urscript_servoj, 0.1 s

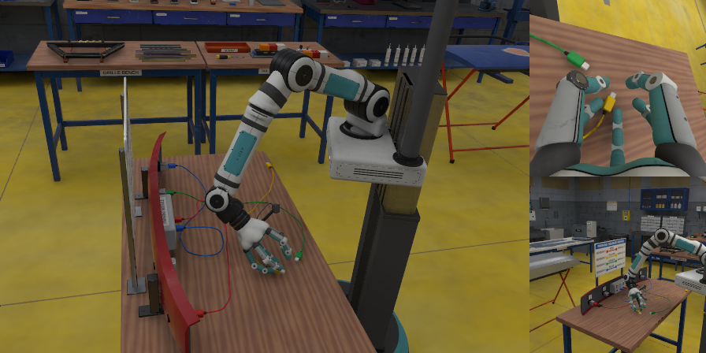R joints -40 60 92 -138 -69 133, 294 407 43, -74 19 -64, 43 87 -24, 50, tips 0 -33 147, 31 -10 146, 20 27 147, -20 26 147, -31 -11 147. Torso joints 786. Base. Camera 311 1441 910, 4 -87 -50, -99 -8 7
servoj([-0.7040, 1.0516, 1.5996, -2.4025, -1.2047, 2.3162])
rq_move(175)
set_thumb([0.000, -0.033, 0.147])
set_index([0.031, -0.010, 0.146])
set_middle([0.020, 0.027, 0.147])
set_ring([-0.020, 0.026, 0.147])
set_little([-0.031, -0.011, 0.147])
set_torso([0.786])
set_base([0.000, 0.000, 0.0000])

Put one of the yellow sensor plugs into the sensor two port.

servoj([-0.7057, 1.0727, 1.5888, -2.3967, -1.1940, 2.3094])
set_index([0.030, -0.010, 0.147])
set_middle([0.019, 0.026, 0.147])
set_ring([-0.019, 0.027, 0.147])
set_little([-0.031, -0.011, 0.148])
set_base([0.000, 0.000, -0.0002])
